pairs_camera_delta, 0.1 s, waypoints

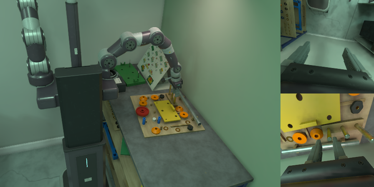R 256 1 1692, 10 78 62, -27 -57 77, 32. L -678 -290 1550, -8 81 58, -94 13 -31, 94. Base. Camera 1082, 8 -81 -58

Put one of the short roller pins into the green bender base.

R: position x=+3 y=+12 z=+20 rotation rx=+0.0 ry=-0.1 rz=+0.2 | L: position x=+0 y=+0 z=+0 rotation rx=+0.0 ry=+0.0 rz=+0.0 | base forward=+0 left=+0 turn_left=+0.1
